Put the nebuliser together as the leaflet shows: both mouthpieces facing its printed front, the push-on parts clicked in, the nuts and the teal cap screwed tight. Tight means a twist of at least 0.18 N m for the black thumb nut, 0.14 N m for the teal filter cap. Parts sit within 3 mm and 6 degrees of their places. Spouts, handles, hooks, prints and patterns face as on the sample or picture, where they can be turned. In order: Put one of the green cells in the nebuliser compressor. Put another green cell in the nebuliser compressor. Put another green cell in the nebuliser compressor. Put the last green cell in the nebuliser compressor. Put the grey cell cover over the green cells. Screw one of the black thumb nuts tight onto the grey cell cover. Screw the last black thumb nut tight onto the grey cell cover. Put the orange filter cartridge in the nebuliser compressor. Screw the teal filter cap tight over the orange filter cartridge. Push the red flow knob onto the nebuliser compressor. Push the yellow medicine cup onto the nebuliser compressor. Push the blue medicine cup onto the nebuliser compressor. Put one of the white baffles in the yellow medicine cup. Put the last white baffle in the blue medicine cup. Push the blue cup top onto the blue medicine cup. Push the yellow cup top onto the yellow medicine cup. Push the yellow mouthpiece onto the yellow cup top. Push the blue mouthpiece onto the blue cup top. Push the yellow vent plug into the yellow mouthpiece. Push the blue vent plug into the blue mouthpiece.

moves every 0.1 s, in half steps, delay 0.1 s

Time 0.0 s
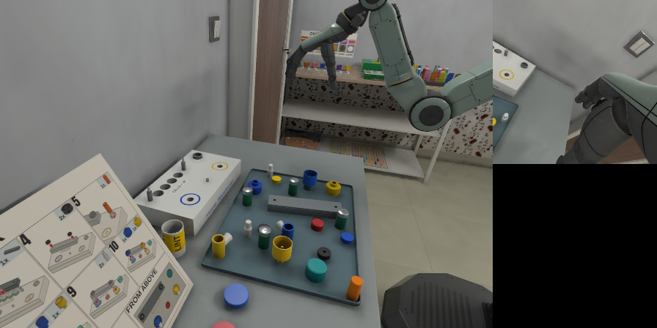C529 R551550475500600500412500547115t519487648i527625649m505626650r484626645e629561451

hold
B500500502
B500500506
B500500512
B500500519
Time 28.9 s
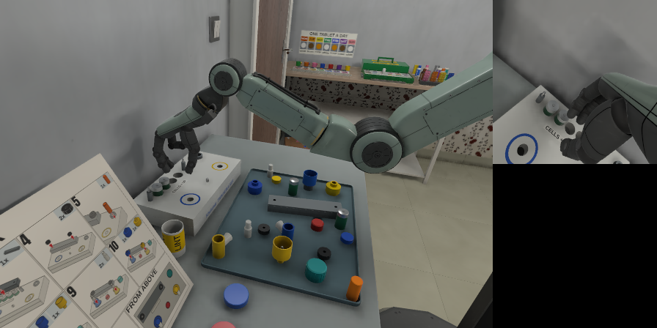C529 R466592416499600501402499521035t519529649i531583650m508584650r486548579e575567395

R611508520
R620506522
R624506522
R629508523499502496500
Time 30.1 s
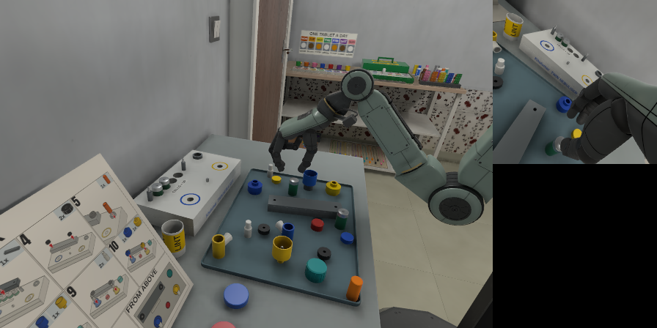C529 R537598428499600500403499523035t519529649i531583650m508584650r486548580e626594390

R509524503
R503508501
hold
hold
R500516500
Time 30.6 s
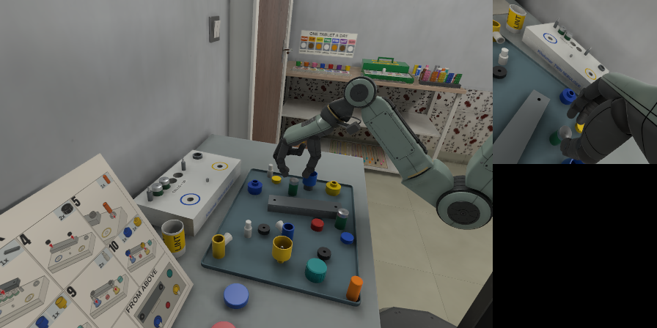C529 R539601429500600500403500523035t519529649i531583650m508584650r486548580e628594389

R500530500
R499532498
R500524500
R500514500
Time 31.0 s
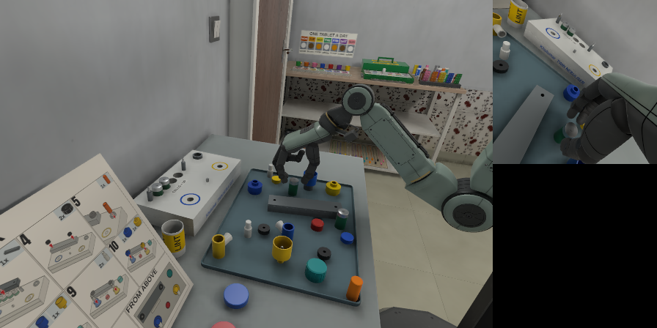C529 R539607428500600500403500523035t519529649i531583650m508584650r486548580e631595387

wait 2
R500500500
Rt500502500i500497500m500498500
R500500500500502500500t500505500i500494500m500495500
R500498500500504500500i500494500
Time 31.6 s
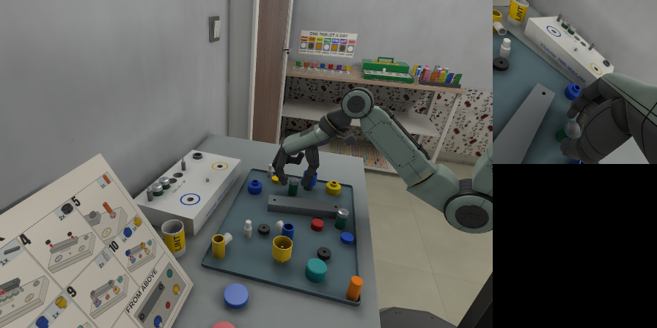C529 R539608428500600500403500523034t519530649i531582650m508583650r486548580e631595386

R500498500500500500500t500504500i500493500m500495500
R500500500500494500500t500504500i500493500m501495500
R500500500500496500500t500504500i500493499m501495500
R500500500500502500500t500499500i500498499m500495500
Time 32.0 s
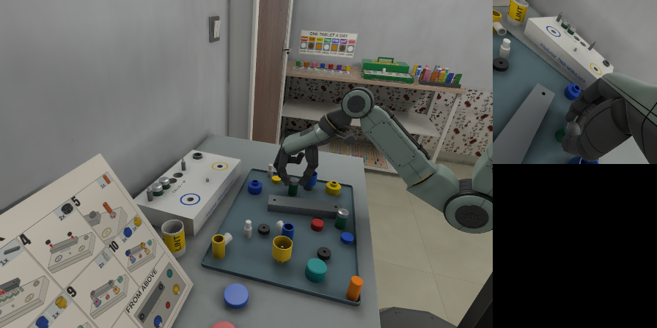C529 R539608428500600500402500522021t519535649i531573651m508576650r486548580e631595387

Rt500501500i500497499m500499500
Rt501506498i499496499m500499499r500500499
Rt501511498i499494499m500498499r500500496
Ri499495499
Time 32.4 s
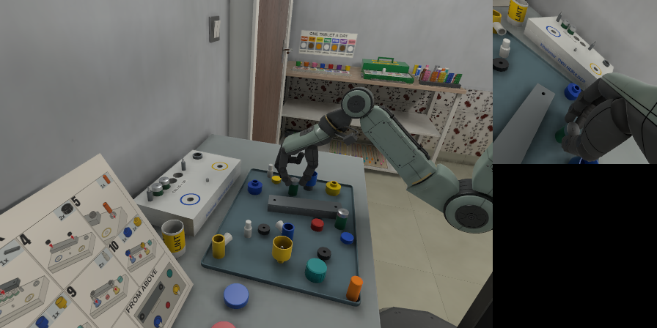C529 R539608428500600500403500523019t519535649i531572650m508574650r486548579e631595386

Rt501509498i499494498m499496498r500500496
R500492500r500500497e498492501
R500480500t501509498r500500497e498480501
R500466500m500497499r500501497e498466501
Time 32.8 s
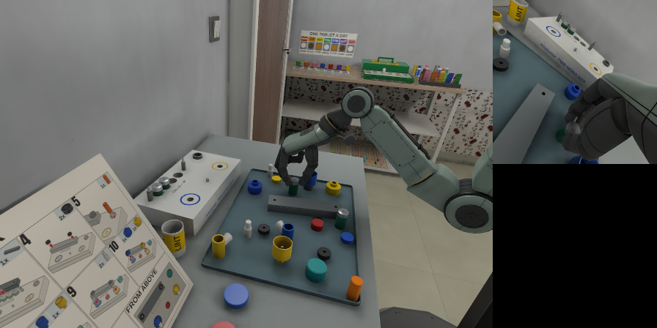C529 R539606428500600500403500523018t519536649i531572650m508574649r486548574e631593386

R500456500t501510497r500501497e497460503
R500450500t502511497i499494498m500496499r500501497e493458504
R500454500t502512497i499493498r500501497e497460503
R500460500r500501497e498460501
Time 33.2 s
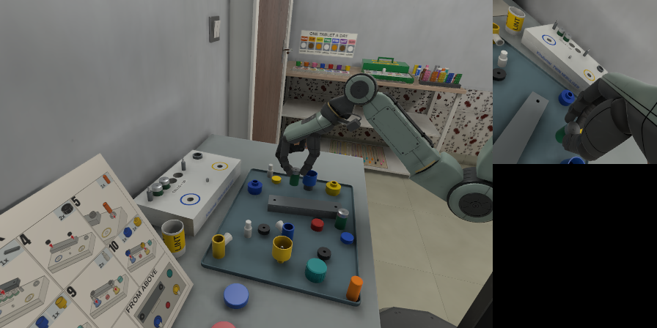C529 R539596428500600500403500523018t519536648i531572650m508574650r486550570e630584387

R500462500r500501498e500460500
R500460500r500502498e500460500
R500460500e500460500
R500460500e498460501
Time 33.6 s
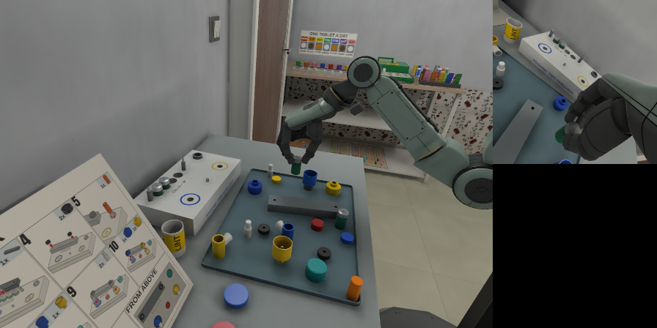C529 R539588428500600500403500523018t519536648i531572650m508574650r486552567e630575387

R500462500e500460500
R500460500e500460500
R500460500e500460500
R500464500e502460499
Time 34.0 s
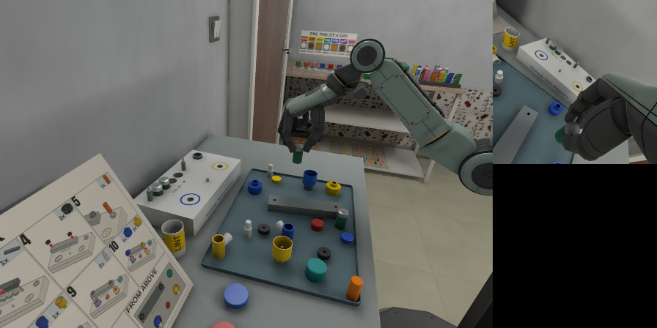C529 R539579429500600500403500523018t519536648i531572650m508574650r486552567e630567387

R500474500e505462496
Re505478496
R502498499
hold
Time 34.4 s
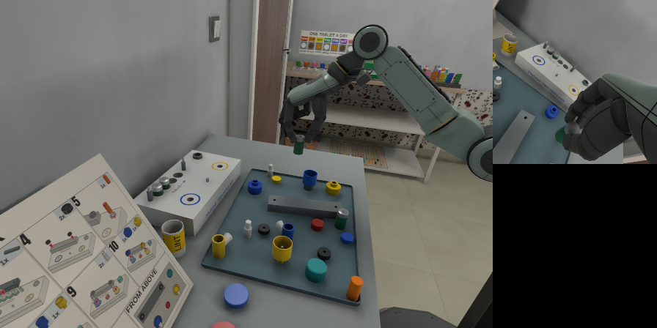C529 R539575428500600500403500523018t519536648i531572650m508574650r486552567e631562386

hold
hold
R485490498
R465482496
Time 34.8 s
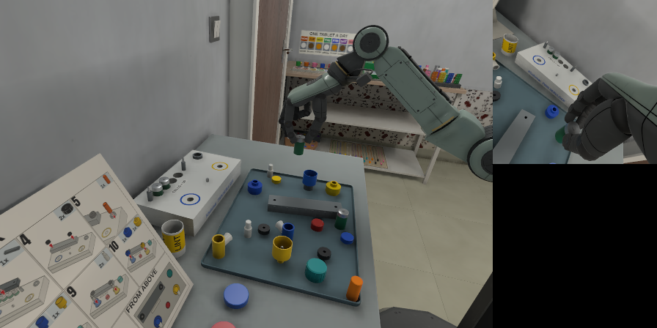C529 R538574428500600500403500523017t519536648i531572650m508574650r486552567e630562387

R444490494
R425504494
R408514493
R396518490
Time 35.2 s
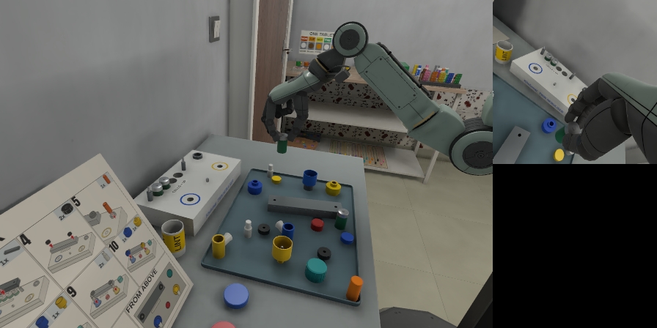C529 R525574427500600500403500523017t519536648i531572650m508574650r486552567e622560390

R388520489
R381522488
R381522488
R384522490
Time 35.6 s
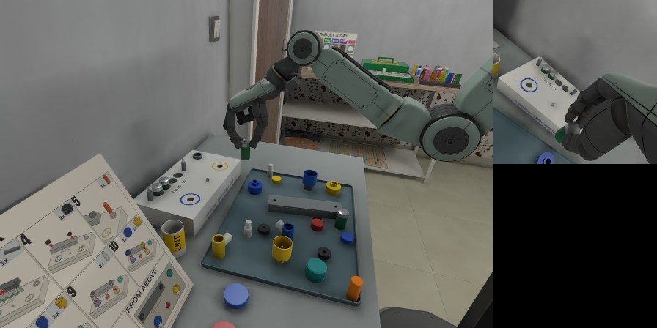C529 R500579425501600500403501523017t519536648i531572650m508574650r486552567e606554393

R388520491
R395520491
R403518492
R412516494
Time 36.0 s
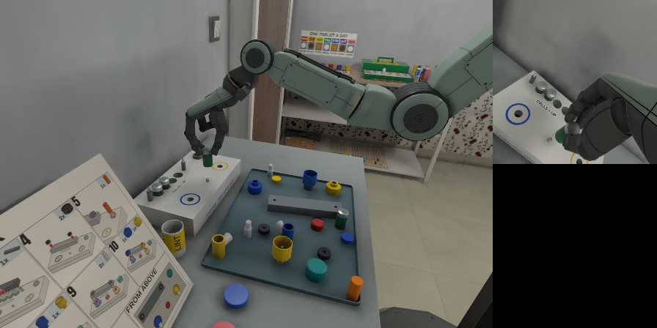C529 R473584422501600500403501523017t519536648i531572650m508574650r486552567e584542396

R420516491
R429518493
R438520496
R457526497
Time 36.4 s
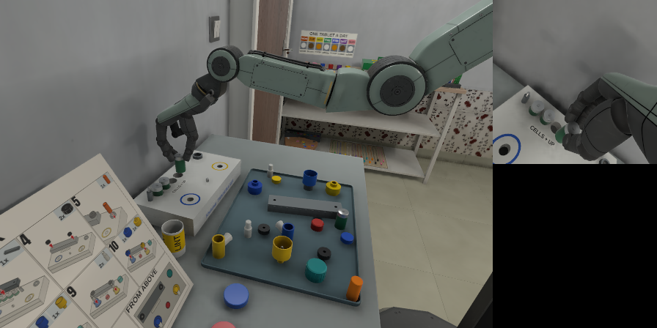C529 R457588421501600500403501523017t519536648i531572650m508574650r486552567e571529397

R477532499
R492526500i498492497m500495498
hold
hold
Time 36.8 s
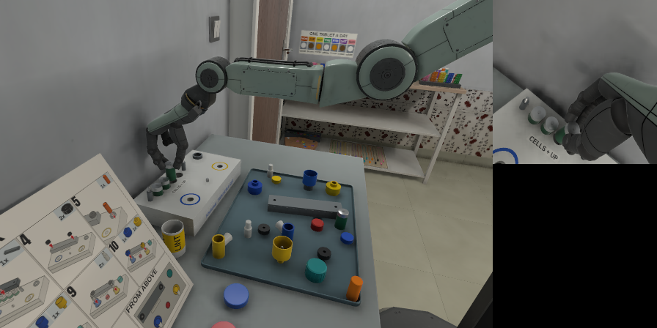C529 R454593420500600500403500523017t519536648i531572650m508574650r486552567e567525397

hold
hold
R501500502
hold
R501500502
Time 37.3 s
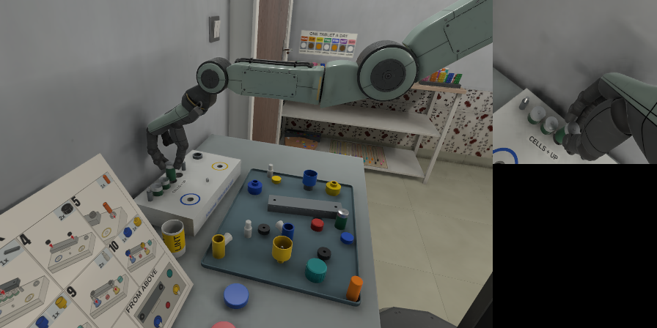C529 R454593421500600500403500523017t519536649i531572650m508574650r486552567e568526397

hold
hold
R500502500
R499506498
